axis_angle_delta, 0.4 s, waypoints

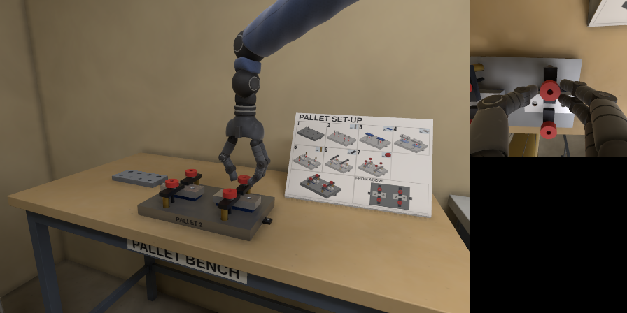R 608 -489 965, 0 0 -100, -33 -94 0, 39, tips 0 -31 176, 15 30 178, -15 30 178. Base. Camera -187 -543 1239, 96 10 -26, 10 -99 1

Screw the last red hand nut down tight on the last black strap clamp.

position: -0.2 0.0 0.0; rotation: 0.00 0.00 1.00 42.2; gripper: 2.9; thumb: 0.0 0.5 0.0; index: 0.0 -0.7 0.0; middle: 0.0 -0.6 0.0
base: 0.0 0.0 0.0
